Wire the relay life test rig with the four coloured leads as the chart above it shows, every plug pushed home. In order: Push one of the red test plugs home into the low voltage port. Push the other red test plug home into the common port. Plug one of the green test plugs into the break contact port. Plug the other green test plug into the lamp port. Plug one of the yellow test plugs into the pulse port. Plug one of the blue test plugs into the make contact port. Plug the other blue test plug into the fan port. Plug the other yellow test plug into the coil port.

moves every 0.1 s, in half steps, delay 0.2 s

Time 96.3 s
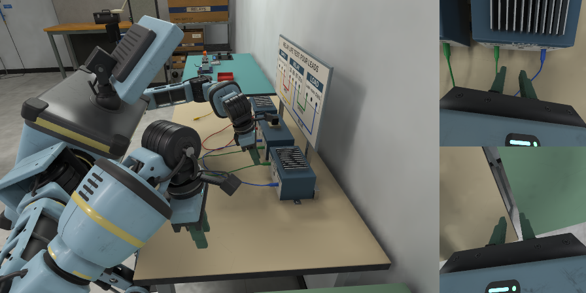C532 R483606337517599499494500400028e424588289 L521633441534594495484500401028e472590511

L453502586499566502500
L448502586500570500500
L441502587500572500500
L436502588501574503500e428512586
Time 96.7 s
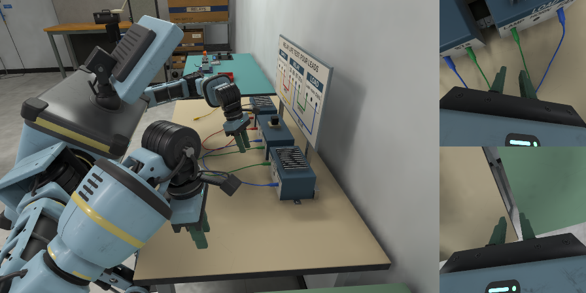C532 R483606336517599499494500400028e424588289 L512634460528594480441500419028e462594536

L432502591501576503500e422512579
L429502596500576500500e418510570
L428502602500576500500
L429504605501572503500
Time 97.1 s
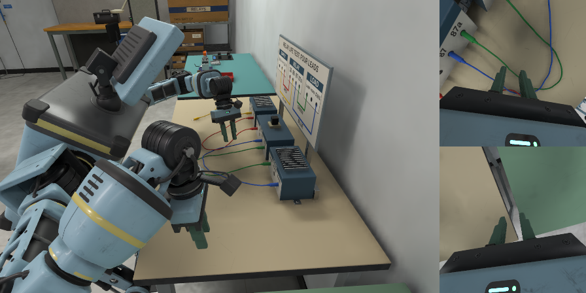C532 R483606336517599499494500400028e424588289 L496634483511594468405501470028e442598559

L430502608501568503500
L433500611502566501500
L434502617502562501500
L440502620501558503500
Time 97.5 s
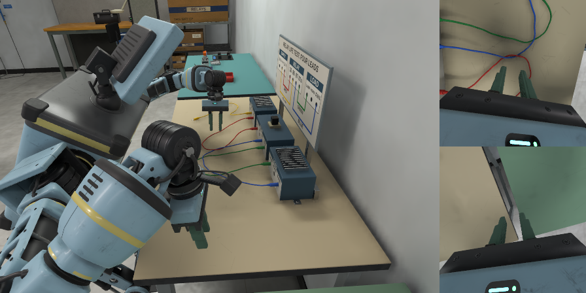C532 R483606336517599499494500400028e424588289 L480634506494594467402501521028e424600570

L442502623501554503500
L448502624501550503500
L452502626502544501500
L454504627502538501500
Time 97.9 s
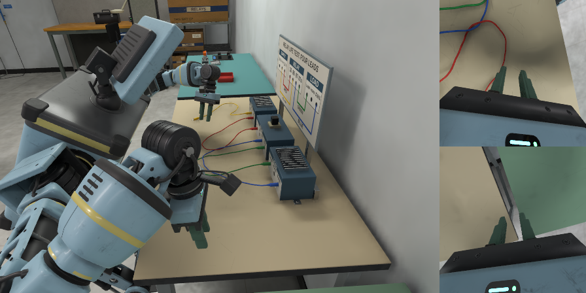C532 R483606336517599499494500400028e424588289 L469635529482594471416500555028e412600574

L460506624502530501500
L467510614502522501500
L474516593502512501500
L481522571502506501500
